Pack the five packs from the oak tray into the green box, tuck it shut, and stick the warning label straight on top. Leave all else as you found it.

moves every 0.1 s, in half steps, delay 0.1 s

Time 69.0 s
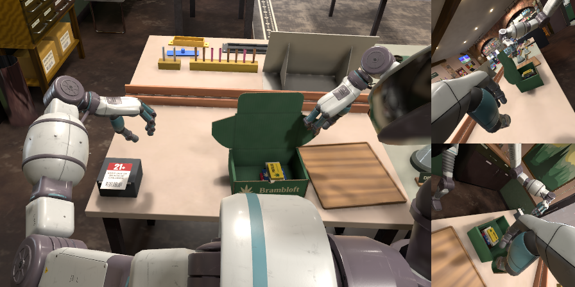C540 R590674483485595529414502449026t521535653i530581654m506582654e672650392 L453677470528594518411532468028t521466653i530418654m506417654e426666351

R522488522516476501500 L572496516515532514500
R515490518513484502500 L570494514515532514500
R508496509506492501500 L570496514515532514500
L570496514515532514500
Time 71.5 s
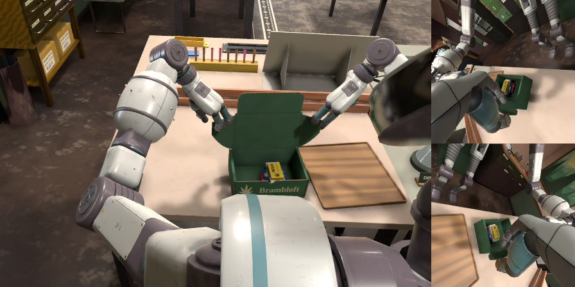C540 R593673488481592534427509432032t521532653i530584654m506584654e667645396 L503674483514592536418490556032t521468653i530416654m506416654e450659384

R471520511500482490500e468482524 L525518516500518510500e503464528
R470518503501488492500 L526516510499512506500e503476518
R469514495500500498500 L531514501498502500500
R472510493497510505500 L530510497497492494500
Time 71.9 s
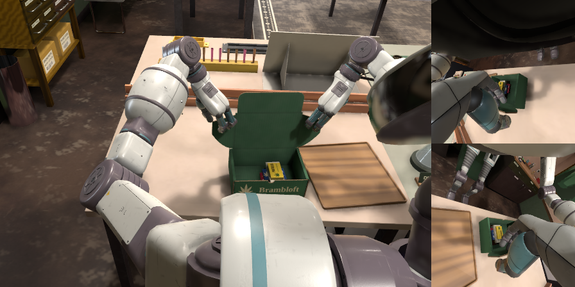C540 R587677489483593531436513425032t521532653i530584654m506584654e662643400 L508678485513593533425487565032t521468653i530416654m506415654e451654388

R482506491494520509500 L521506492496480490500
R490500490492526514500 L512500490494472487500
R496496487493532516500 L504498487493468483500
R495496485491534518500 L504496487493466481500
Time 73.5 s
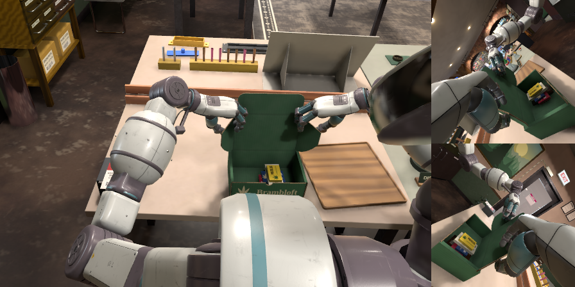C540 R578675480466588533407463501033t522531654i530584654m505583655e678670373 L518677477529588537408536485020t522462651i530423652m506420653e445681358

R478500488502518532500t501506499 L521500492507480468500t500509503
R478500490504514534500 L523500492508484466500t500509502
R479500494506512535500 L524502496510488466500t501504501m500499500
R479500496506508533500t501505498m500499499 L522504498511492468500
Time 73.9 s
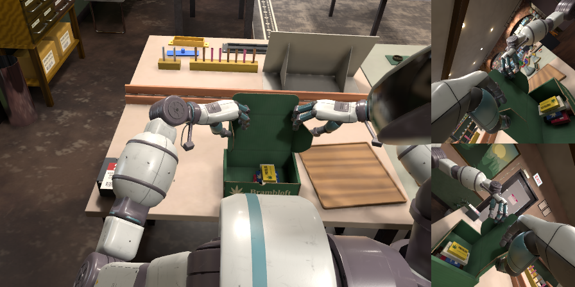C540 R574675478452579538418444512032t521532654i530584654m506585655e676680363 L523676475542579545421556475035t520471654i530416655m506416655e451691348

R477502498506504533500 L523506502511496470500t502499500
R480502501506502532500t501504499 L519504503511500470500t503497500
R490502502506500532500 L509504503511502470500t503496500
R504498499507498529500 L496502499509502472500t503495499
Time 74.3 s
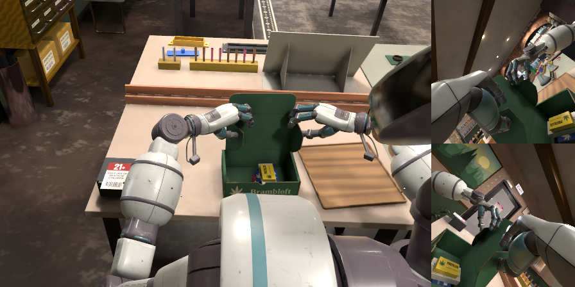C540 R570674478437565542433427513030t522533653i530584654m506584654e668690357 L527675476556565551436573478036t520473654i530416655m506416655e461699342

R524496498505498526500t501503499 L479498494508502476500t503495499
R540494497503498520500 L464494492505502481500t502495499
R549492502502500512500t501502500 L452492494504502487500t501496499
R550490507501500506500t500501500 L449490501501500492500
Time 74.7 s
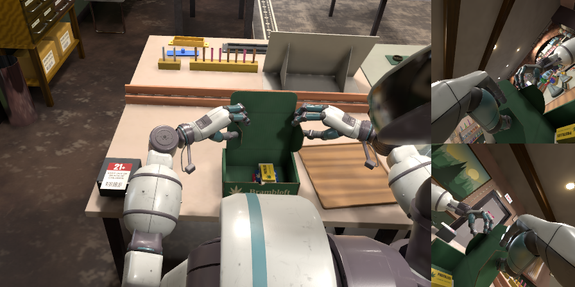C540 R575672477427553543446417510029t522534652i530584654m506584654e664696352 L522674475566553553448583482033t523469653i530416655m506416655e465703339

R547490512498502500500t500500501e525486502 L450490505498498500500
R543492513495504497500t500498500e535480504 L458490505497496505500t500498500
R532494511495506493500e533480504 L470492505495494507500t499500500
R521496504497504492500t499498500e525486504 L480496503495496507500t499501500
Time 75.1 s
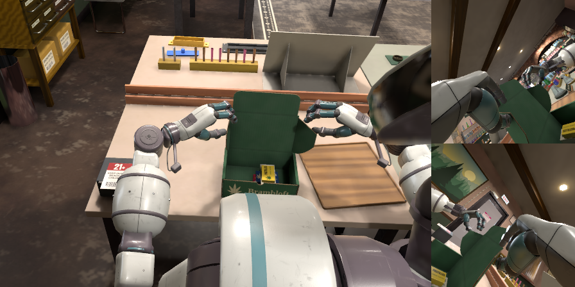C540 R584671479428554544446417512030t522534653i530584654m506584654e669692352 L512672475565554554448583480030t523467653i530416655m506416655e460700339

R511496502499502494500 L490498502497498505500t499502500
L494500501
hold
hold
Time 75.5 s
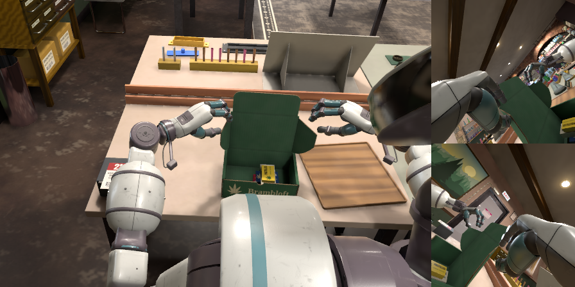C540 R586670480430556544443419514031t521532653i530584654m506584654e671691352 L510672476563556553446581478032t522468653i530416655m506416655e458699339

hold
R499498494494508501500t500497500i500502500m500503500 L491500506496502501500t499502500i500498500m500498500
R496500490488514502500t500494500i500506500m500506500 L478500514492506499500t499505500i500494500m500494500
R496500487482522501500 L462500525486510498500t500506500i500494500
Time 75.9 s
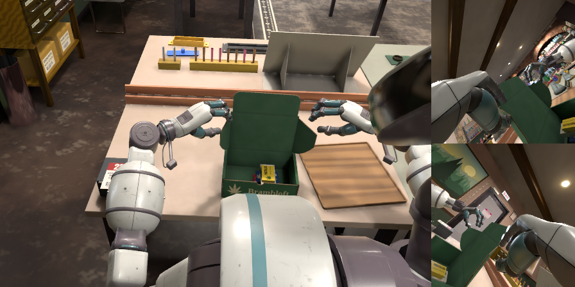C540 R586670479431557545444419518034t521531653i530585654m506586654e673691350 L509672477563557552446581477034t522469653i530415655m506415655e457698341

R494500487476526502500 L455502532479512496500t500504500
R495500497472524505500 L460500539471508497500
R495502509469520508500 L475502541465502496500
R498504523467518508500 L493504540463494496500
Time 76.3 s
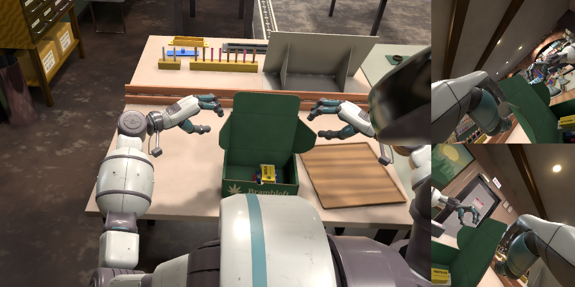C540 R585671478437564545450423540043t521526653i530590654m506590654e681687348 L502672482568563538446578468044t521474653i530410655m506410655e452690352

R497506527465516508500 L504506534463488496500
R492506526465514508500 L513508526463486498500
R485510519465512508500 L517508517463486498500
R480512512465514508500 L522510508463486498500e476478504
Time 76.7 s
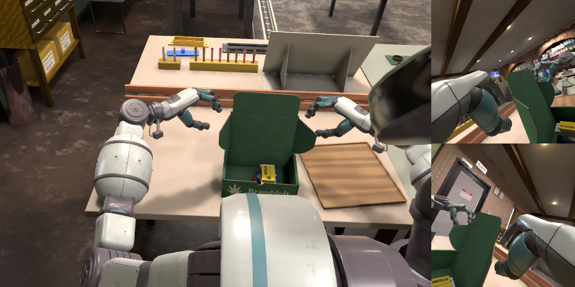C540 R584672483438570535460433563043t521526653i530590654m506590654e682683354 L503674488567570525451567445044t521474653i530410655m506410655e449685356

R475516506463514509500 L525514504463486498500
R474514503465514508500 L526516499463486498500
R474516503465514508500e477506518 L528516497463486496500
R472516501465514508500 L528516497463486496500
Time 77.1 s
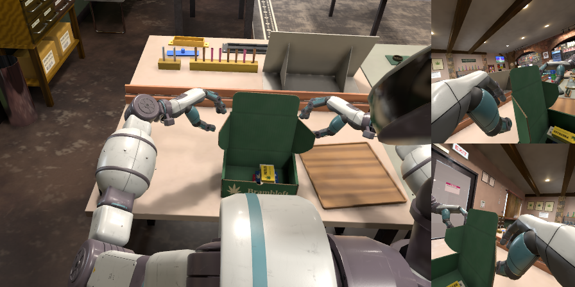C540 R579676483436573522470450581043t521526653i530590654m506590654e677684357 L508677488567574512458550425044t521474653i530410655m506410655e445681357

R471516499463514509500t501499500 L528516495463486496500
R471516497463512509500 L528518495463488498500
R471516499465512508500t501499501 L528518495463488498500
R474516503465514508500 L528514497463486496500
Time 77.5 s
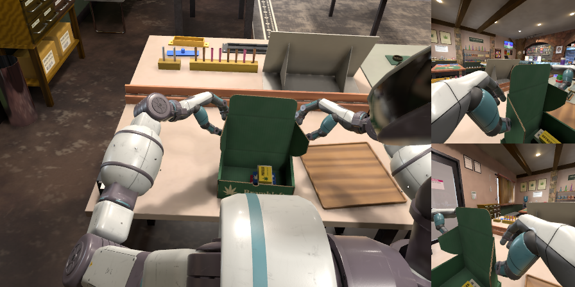C540 R573679483432573509480471594044t521525653i530590654m506590654e671686361 L513680487568574499466529411044t521474653i530410655m506410655e444679359

R472518505465514506500 L528518499463486496500
R473518507463514507500 L529518501463486496500t501500501
R473518507465512508500t502502500 L527518503465488498500t502501501
R479516506471510507500t503502500 L525516504471490499500
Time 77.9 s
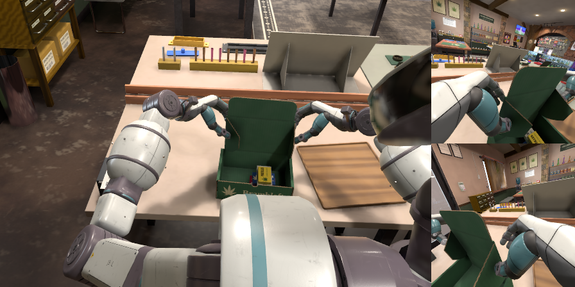C540 R568682483429570497490495599046t520524654i530590654m506590654e665686366 L518683486570570486476505403044t520474653i530410655m506410655e445677363

R483514505480508503500t503502500 L519510503480492500500
R490508502488506502500 L511506502487496498500t503499500
R494504499 L504504501494498499500t503499500
L502500500
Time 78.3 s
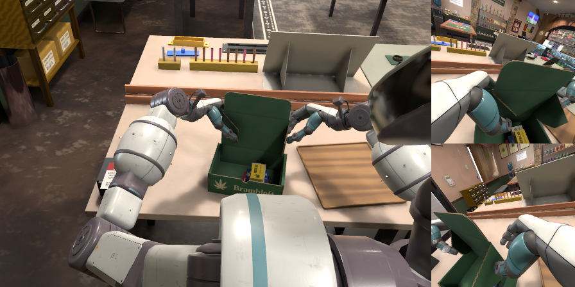C540 R566684483426567491495508600044t522526654i530590654m506590654e662686367 L521686487572567480480492402045t521475653i530410655m506410655e446676366

hold
hold
Rt501501499
hold
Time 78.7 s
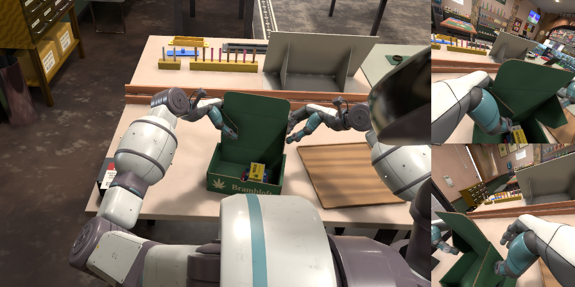C540 R565684483426567491495508600044t522526654i530590654m506590654e662686367 L521685486571567480480492402044t522475653i530410655m506410655e446676365

R498502500t500504499i500497500m500497500 L500500502t500499500i500504500m500504500
R496500501500502500500t499504500i500495500m500496500 L499500504500502500500i500505500m500505500
R492500501500504500500 L497500505502504500500i500505500m500505500
R490500500502504500500i500496500m500496500 L497500507502504500500i500505500m500499500
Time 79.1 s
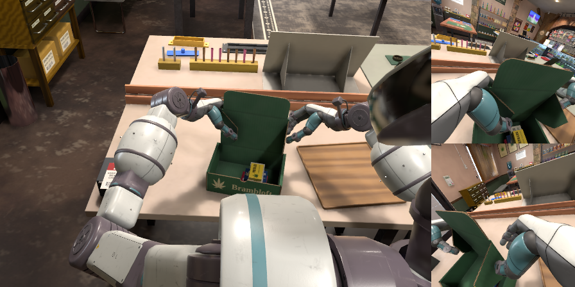C540 R565684483426567491495508600038t521528653i530587654m506587654e661686367 L521685487571567479479492403041t522475653i530414655m506413655e446675366

R487502498502506500500t501504500i500496500m500496500 L495502507502506500500i500505500
R486500498502506500500i500496500m500496500 L495500509502506500500i500505500
R486500500502508500500t501504500i500495500m500496500 L495500509502506500500t500495499i500502499m500503499
R486500500504508499500t501504500i500495500m500496500 L496500511502506500500t501486497i500506498m500507498
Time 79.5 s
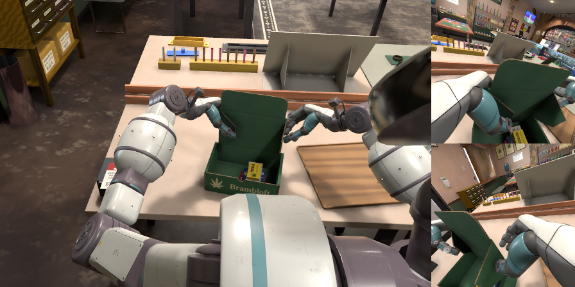C540 R563684483426567495499507600031t520531653i530582654m506582654e659688367 L520685488571567478475494403039t522474653i530419655m506411655e448675368

R486502498502508500500t501504500i500495500m500496500 L498500511502508500500t501479496i500510497m500509498
R486502498502506500500t501504500i500495500m500496500 L497500509502508500500t501480495i500512496m500507498
R486500500502506500500t501505500i500495500m500496500 L497500509502508500500t500485496i500513496m500506498
R486500500504508499500t501505500i500495500m500496500 L495500509502506500500t500494498i500508498m500504499
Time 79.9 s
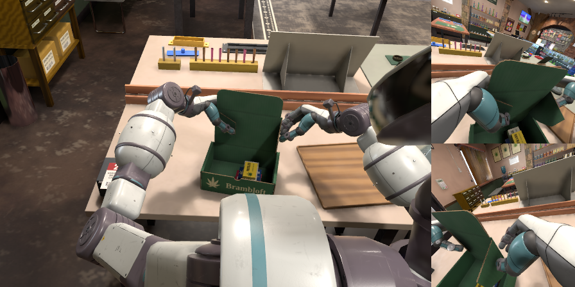C540 R560684484426567499504505600022t521534653i530576655m506577654e657690366 L519685490570567475470495405012t522456650i530427652m506421652e449673371

R486500498502508500500t501505500i500495500m500496500 L495498509502506500500t500499501i500505500m500502501
R486500498502506500500t501506500i500495500m500496500 L495498507502506500500t500496500i500506499m500501501
R488500500502506500500t501506500i500499500m500496500 L495500507502506500500t501492498i500507498m500501500
R490502500t501507500m500496501 L499502506502504500500t501489496i500507497m500502499
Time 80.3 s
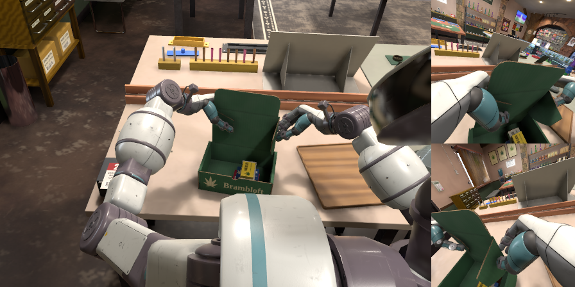C540 R558684484427568504508504600014t520537654i530571655m506572654e655691365 L518685492569567473466496406011t522458651i530429652m506424653e451672374

Rt502508499m500496500 L501500504500504500500
Rt502508499m500495500 L502500502500502500500t501487496i500512496m500505499
Rt501509499m500495499 Lt501488497
hold
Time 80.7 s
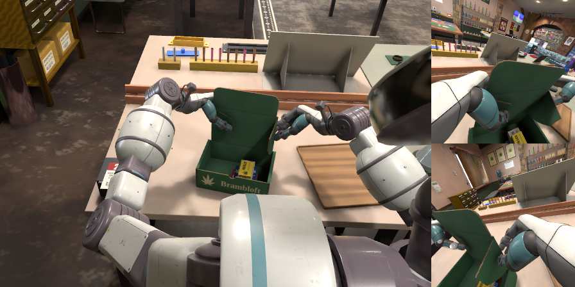C540 R557684484427568505510503599007t520542654i530572655m506567654e654692365 L518685493568567472465497406008t522456650i530429652m506427652e451671375

Rt502508499m500498500 Lt501486496i499513496m500503500
Rt502504499i500498499m500501500 Lm500504500
Rt503512496i500492497m500498499 Lt502485495m500504499
Rt503516495i500490497 Lt502484495i500514495
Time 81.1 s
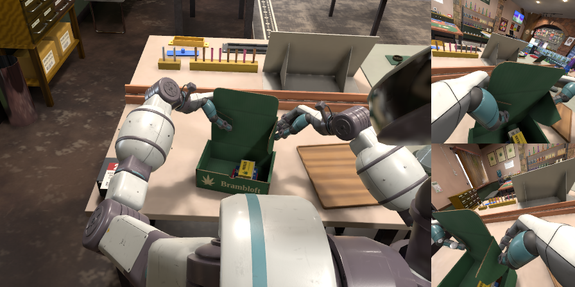C540 R557684484427568505510503599003t519545654i530572655m506565654e654692365 L517685493568568472465497406007t521457651i529430653m506429653e451671375

R496500501t503507497i500498499m500504500 L504502497
Rt503488500i500512500m500516501
Rt503476501i500515500m500521501 Lt502483495m501504498
Rt503474502i500520501m500523501
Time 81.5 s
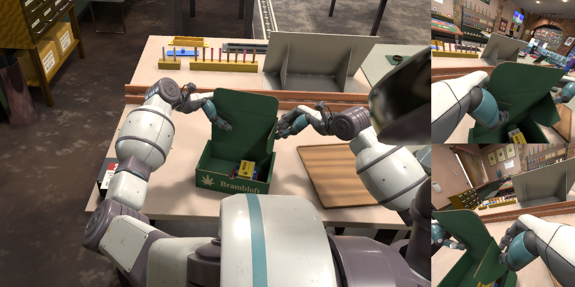C540 R557684484427568505510503599020t519538653i530579654m506577654e654692365 L518685493568567472465497406007t521457651i529430653m506429653e451671375

Rt504480500
R498500500t504487499
Rt504493499 Lt503485495m500507497
R498500500500502500500t504497500
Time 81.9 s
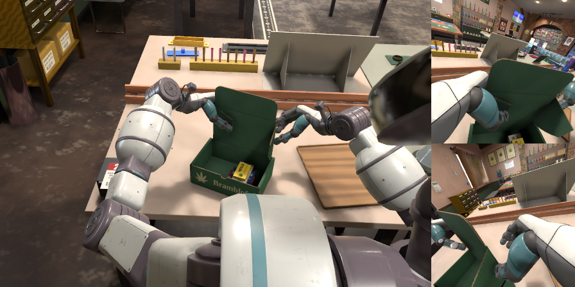C540 R557684484427568505510503599054t520518652i530592655m506592655e654692365 L518685493568567472464497407007t521456651i529430653m506427653e451671375

hold
Rt504502501
Rt504504501
R496500501t504505501
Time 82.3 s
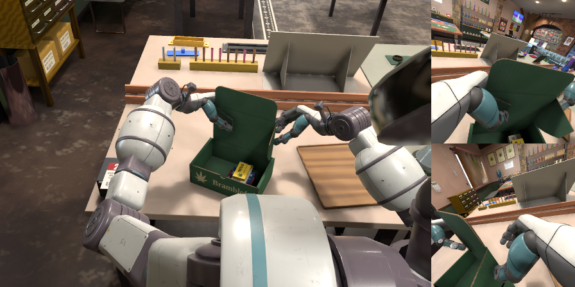C540 R556684484427568505510503599054t521517653i530592655m506592655e654692365 L518685493568567472464497407007t520456651i529430653m506427653e451671375

R494500501t503506501
R492500501t503506500 Li500513495m500508496
R488502502t503506500
R482502503t503506500
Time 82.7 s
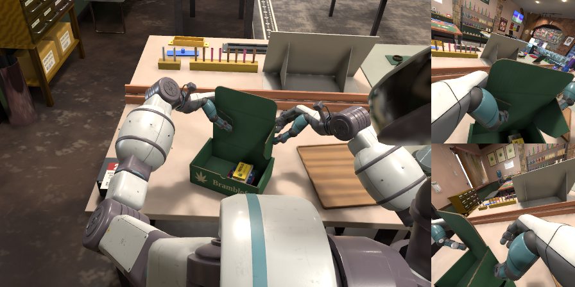C540 R555684484427568505510503599051t521521653i530592655m506592655e653692365 L517685493568568472464497407007t520456651i529430653m506427653e451671375

R476504504t503506500
R472504503500504500500t504506500
R470506503 Lt505485496m501509496
R468506504t506505500
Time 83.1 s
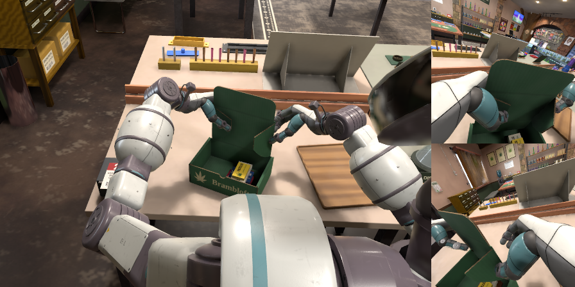C540 R552684484427568506511503599049t519523653i530592655m506592655e650692366 L517685493568568472465497407007t520456651i529430653m506427653e451671375

R472506503t507505500
R480504503t507505500
R490502502
Rt503502500
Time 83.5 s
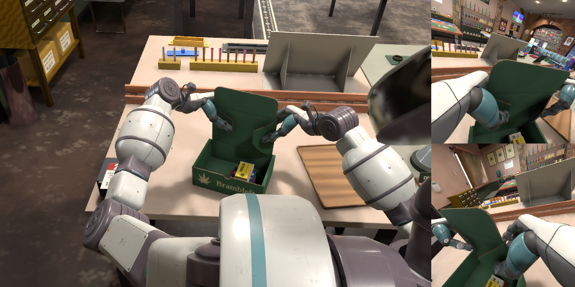C540 R548684484427568506511503599045t524526653i530592655m506592655e647693367 L518685493568567472464497407007t522457652i529430653m507429652e451671375

hold
Rt502500500
Rt501500500
R498500500t499500500i500495500m500496500
